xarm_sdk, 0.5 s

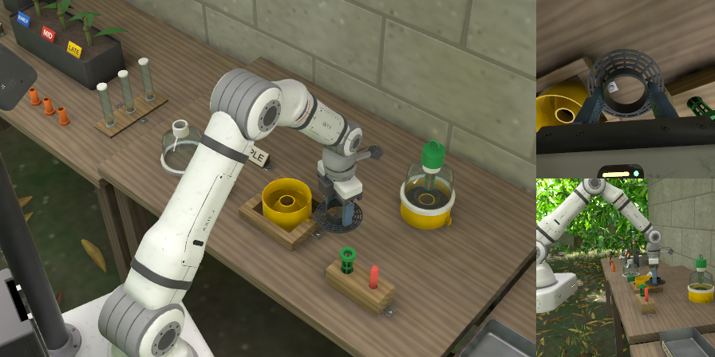R 585 206 95, 1 0 -100, 0 -100 0, 59. Camera -85 -791 1371, 32 64 -70, 88 -48 -4
arm.set_servo_cartesian([585.4, 206.5, 95.3, -179.8, -0.4, 0.0])
arm.set_gripper_position(456)

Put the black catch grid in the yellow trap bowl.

arm.set_servo_cartesian([532.6, 303.5, 125.6, -179.7, -0.2, -0.1])
arm.set_gripper_position(411)
